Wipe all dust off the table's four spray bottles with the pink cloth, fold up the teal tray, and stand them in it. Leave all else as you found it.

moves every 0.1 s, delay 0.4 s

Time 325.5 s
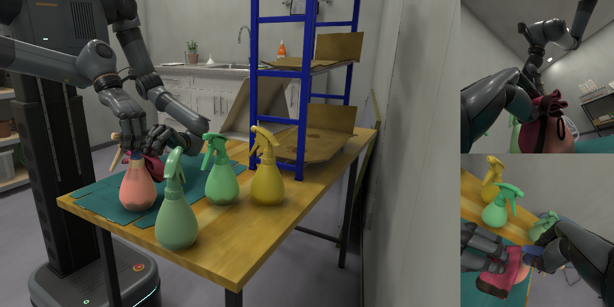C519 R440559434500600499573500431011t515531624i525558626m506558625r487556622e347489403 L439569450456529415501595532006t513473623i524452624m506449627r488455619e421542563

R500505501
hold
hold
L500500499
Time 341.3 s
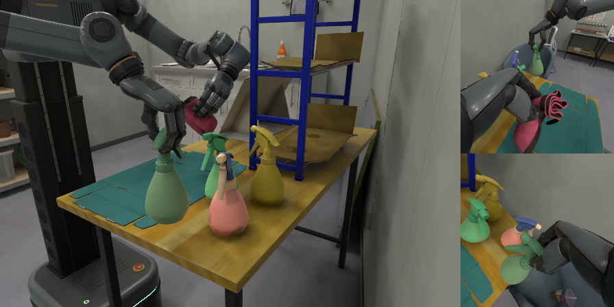C519 R463542404497600504591505458011t517530623i525558624m506556625r487555621e351482402 L473547480437577489482500598006t511473623i523453624m506449626r488455619e455514586

R480490529501537505500e518501504
R486502532498537504500e529509509
R494516536496537504500e541510515
R500526538494536503500e549503520
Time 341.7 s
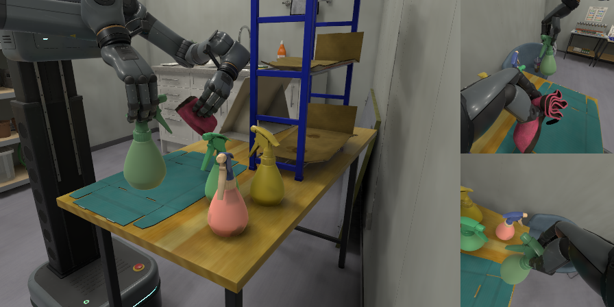C519 R452532413495599513560513421011t517530623i525558624m506556625r487555621e350479402 L473547480437577488482500598006t511473623i523453624m506449626r488455619e454514586

R503534540491537503500e555495526
R504536539491536503500e556492532
R503534530493527502500e545492530
R502531519495517501500e531494524
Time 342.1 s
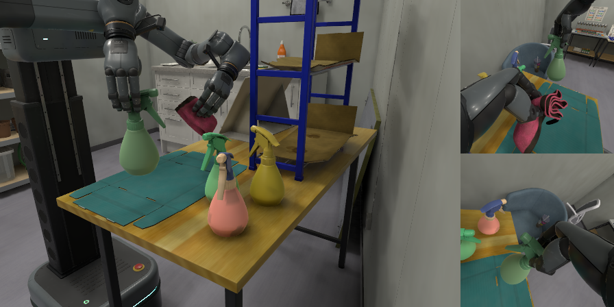C519 R445533426499599514509514401011t517530623i525558624m506556625r487555621e361482405 L473547480437577489482500598006t511473623i523453624m506449626r488455619e455514586

R500526508498509500500e518496515
R499520502e506501506
R499513499e503504503
R499508500
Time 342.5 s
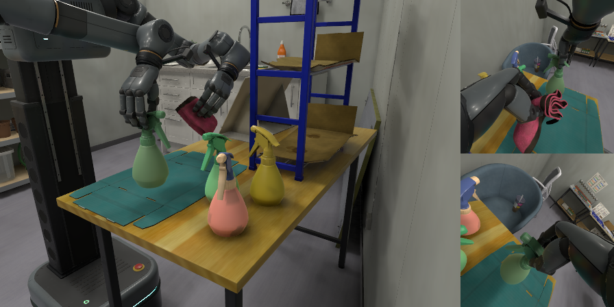C519 R447549442500600501459501409011t517530623i525558624m506556625r487555621e385479419 L474547480437577488482500598006t511473623i524453624m506449626r488455619e454514586

R500506500
R500505500
hold
hold
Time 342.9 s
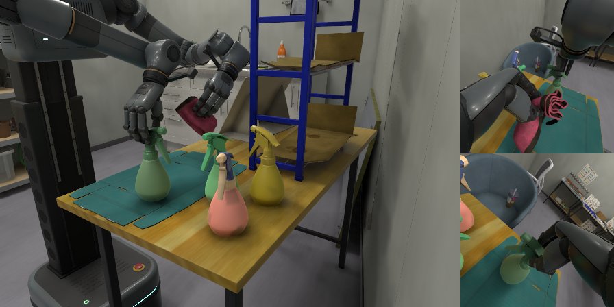C519 R447557443500600500454500411011t517530623i525558624m506556625r487555621e387479421 L473547480437577489482500598006t511473623i523453624m506449626r488455619e454514586

hold
Rt501518494i499490496m500494497r500497499
Rt499500500i500499500m500499500r500499500
Rt500499500i500501500m500501500r500501500
